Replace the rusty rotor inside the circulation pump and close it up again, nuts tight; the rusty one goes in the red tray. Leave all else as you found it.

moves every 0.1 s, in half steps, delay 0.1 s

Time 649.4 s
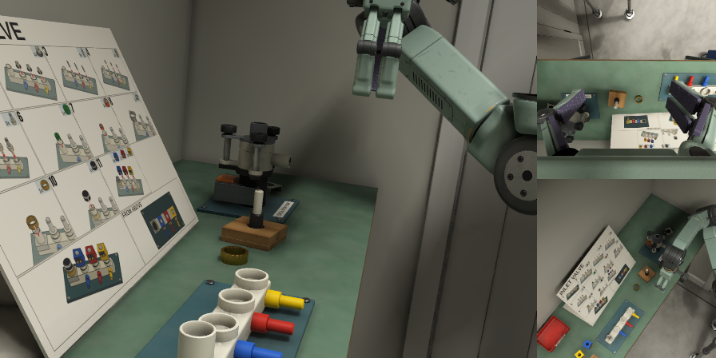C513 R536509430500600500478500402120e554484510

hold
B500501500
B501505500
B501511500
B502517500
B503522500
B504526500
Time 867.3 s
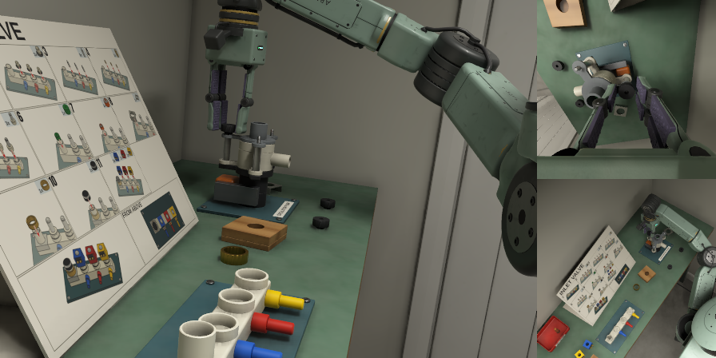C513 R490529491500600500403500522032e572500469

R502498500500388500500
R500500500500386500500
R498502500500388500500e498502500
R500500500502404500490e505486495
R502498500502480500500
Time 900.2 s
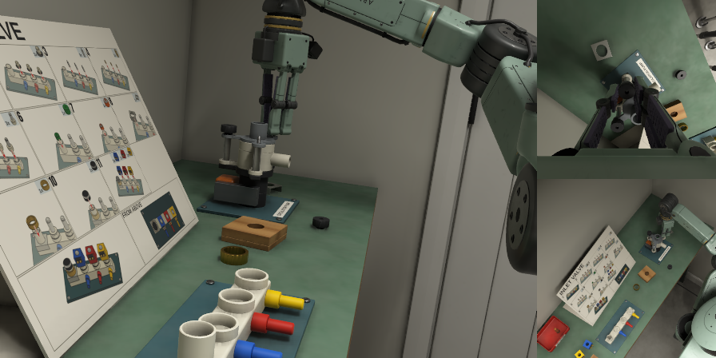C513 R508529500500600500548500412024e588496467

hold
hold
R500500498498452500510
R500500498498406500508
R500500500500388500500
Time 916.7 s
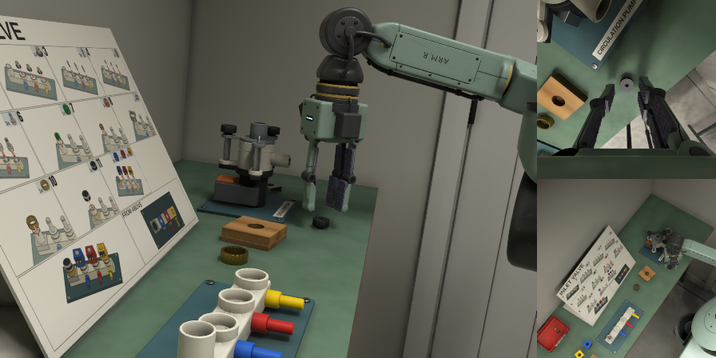C513 R530553468500600500589500546038e618510464

R500524500
R500522500
R502518502500498500483
R500512502
R500506500500500500500
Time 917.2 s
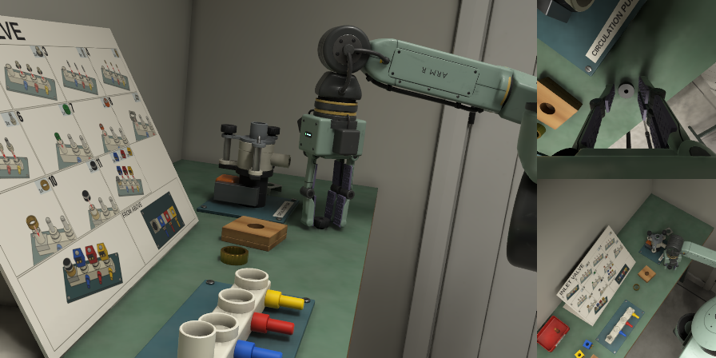C513 R530558469500600500588500547035e619512464

hold
hold
hold
hold
R500500500500500500495
hold
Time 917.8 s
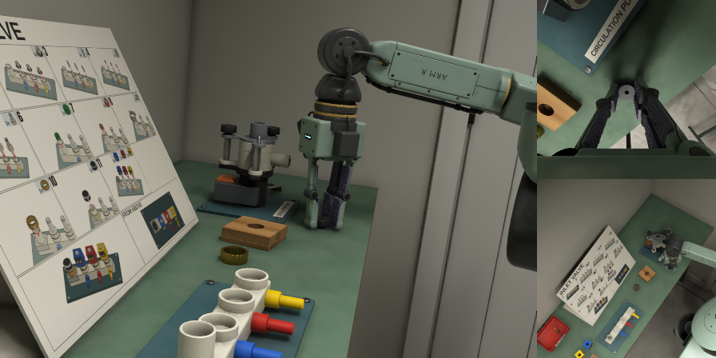C513 R530559468500600500588500547024e619512464

hold
R498476500
R496450501500498500500
R488424504500494500500e483446492
R477410507500490500500e470424488
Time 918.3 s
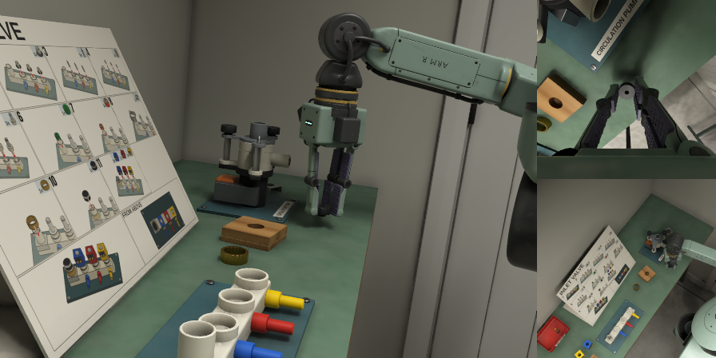C513 R529549469500600500588500548024e617507463

R459408512500488500500
R446414516500488500500
R434426519500488500500e420474517
R428434520502488500500e412486520
R426452520502490500500e410498521
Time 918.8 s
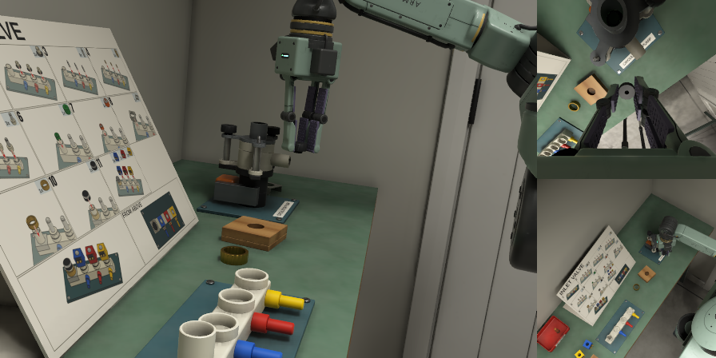C513 R514527473500600500582500558024e599495465

R432472520500492500500
R450494515500492500500
R471508508
R488510504
hold
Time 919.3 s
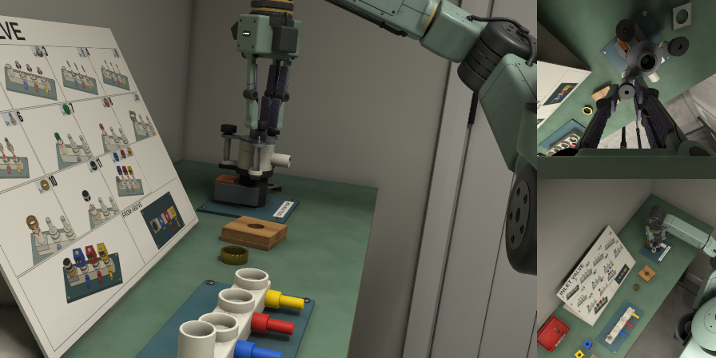C513 R503525476500600500578500562024e587495467

hold
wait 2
R502504500
R502506502
R500508502
R500510500
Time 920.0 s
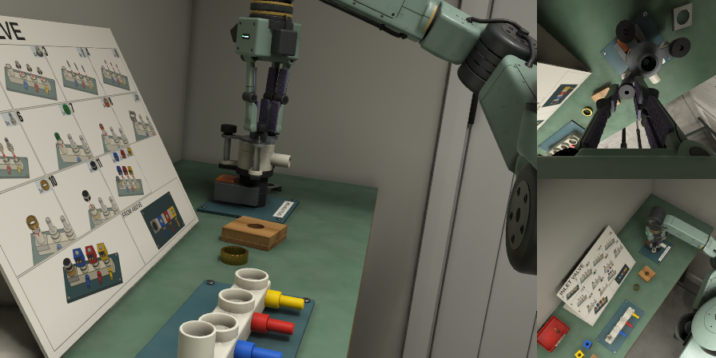C513 R503526476500600500579500562024e587496467

R500512500
R500512500
R500510500
R500506500
hold
